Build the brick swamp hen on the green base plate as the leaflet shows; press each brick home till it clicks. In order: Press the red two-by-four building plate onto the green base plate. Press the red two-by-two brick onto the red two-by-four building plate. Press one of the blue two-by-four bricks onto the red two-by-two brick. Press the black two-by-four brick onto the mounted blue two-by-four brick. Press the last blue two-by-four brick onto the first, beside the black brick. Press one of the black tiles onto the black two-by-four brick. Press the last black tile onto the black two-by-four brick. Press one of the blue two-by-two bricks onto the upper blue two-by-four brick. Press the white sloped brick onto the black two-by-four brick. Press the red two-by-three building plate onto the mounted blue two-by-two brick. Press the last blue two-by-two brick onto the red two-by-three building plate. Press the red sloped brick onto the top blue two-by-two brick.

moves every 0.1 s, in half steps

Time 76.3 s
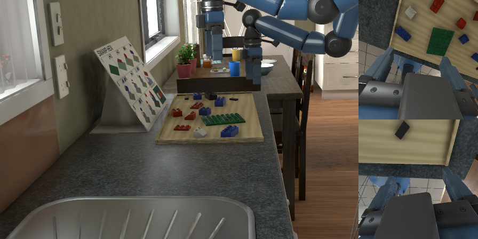C515 R563593724500600500488500599094e633557691 L521553617500600500487500599094e594519596

hold
R500494500 L500494500
R500480500e500482500 L500480500e500482500
R500466500e500464500 L500466500e500466500
R500462500e502458499 L502462499e502460499
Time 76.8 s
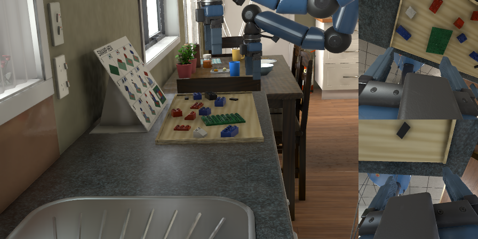C515 R563588724500600500488500599094e633554691 L520548617500600500487500599094e593515596

R502470499e502468499 L504472499e502470499
R502484499e502484499 L503484500
L500496500
hold
hold
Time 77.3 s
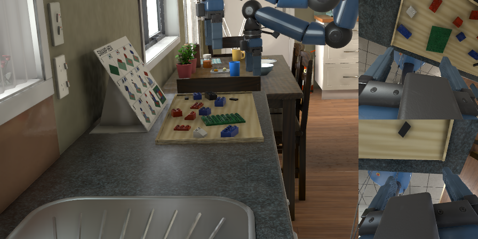C515 R563585724500600500488500599094e633549691 L521545617500600500487500599094e594511596

hold
hold
B501498509
B504495524
B507491542
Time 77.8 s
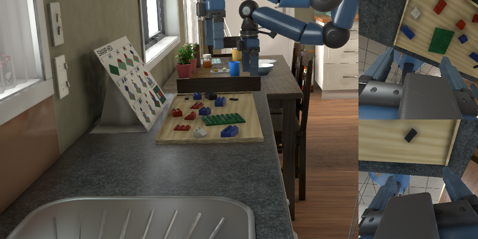C515 R558585719500600500483500599094e630549690 L521545611500600500482500598094e594511594

B510488554
B511487562
B511487562
B510489556
B508491544
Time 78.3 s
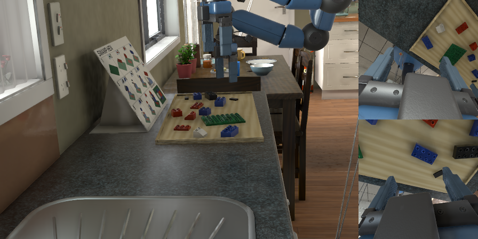C515 R534586696501600500462500592094e612549684 L521546582500600500461500592094e597511582

B504494529
B501498512
hold
hold
hold
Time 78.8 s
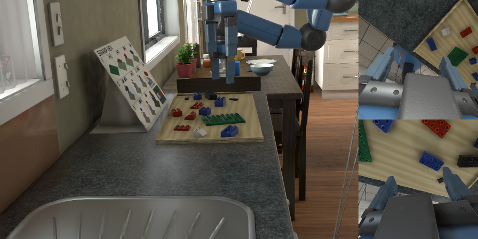C515 R532585692500600500459500591094e608549681 L523545577500600500458500591094e599511579

hold
R497502500500498500460 L499500496
R490506503500494500460 L500500477500496500500
R479512506500486500460 L502500456500492500500
R465522506500468500461 L505500436500488500500
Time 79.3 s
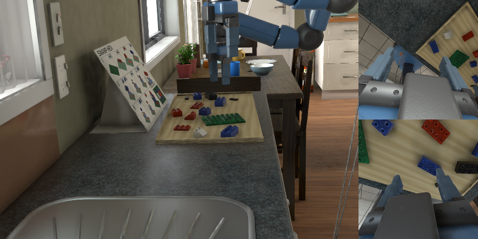C515 R528587693500600500451500587063e606549682 L523545571500600500455500589094e599511576

R452530509500452500500 L507498420500484500500
R444534512500440500500 L510500410500482500500
R441536514501434502500 L513500403500482500500
R442536513501436502500 L519500398500480500500
R447532512501444502500 L524498398500480500500
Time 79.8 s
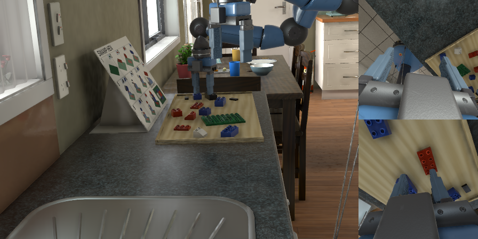C515 R513597696501600500412501547045e593544684 L527545545500600500439500580094e601512564

R460524510501462502500 L528500400500480500500
R473516508498480501500 L528498404500482500500
R488506504498492501500 L532498412500484500500
L531498422497484500500
R500498500501500502500 L527500435497486500500
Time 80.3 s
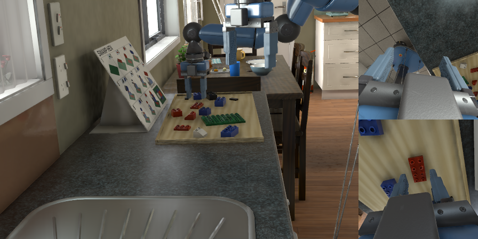C515 R508600697500600500406500534045e587541685 L535545521500600500427500569094e605512551

L521500452500490500500
L512500473500494500500
hold
hold
L500498503
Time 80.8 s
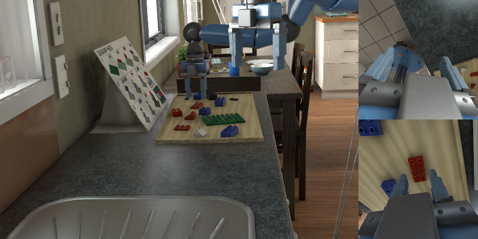C515 R508600697500600500406500534045e587541685 L537546516500600500425500566094e606511548

hold
hold
hold
L502498499
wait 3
R502510499
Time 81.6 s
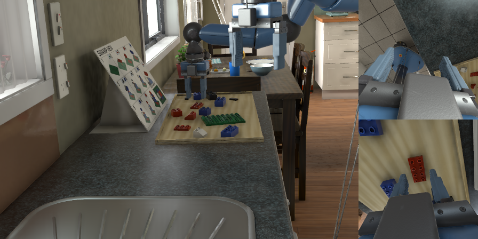C515 R508600697500600500406500534045e587541685 L537545516500600500425500566094e606511548

R502520499
R502526499
R501528502500498500500
R501522502
R500512500500500500500
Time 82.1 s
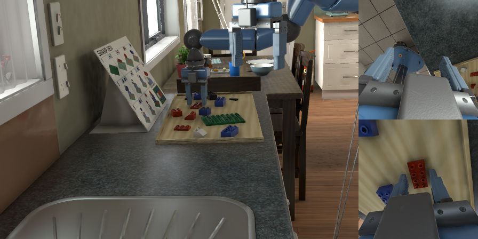C515 R508606697500600500406500533045e587541685 L537545516500600500425500566094e606511548

R500508500
R500504500
hold
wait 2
R500500500500500500460
R500500500500500500460
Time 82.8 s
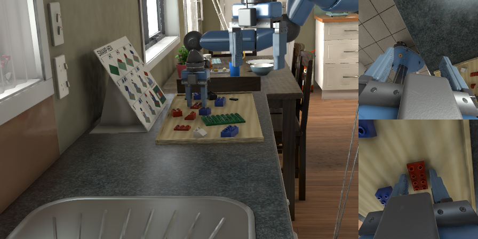C515 R508608697500600500406500533045e587541685 L537545516500600500425500566094e606511548

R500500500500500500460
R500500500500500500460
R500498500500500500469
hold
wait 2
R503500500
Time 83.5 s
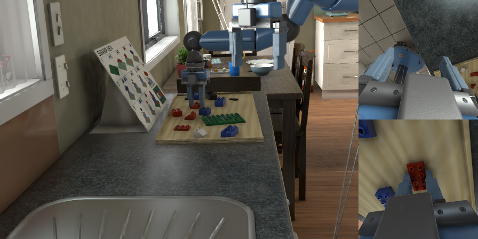C515 R508608697500600500406500533031e587541685 L537545516500600500425500566094e606511548

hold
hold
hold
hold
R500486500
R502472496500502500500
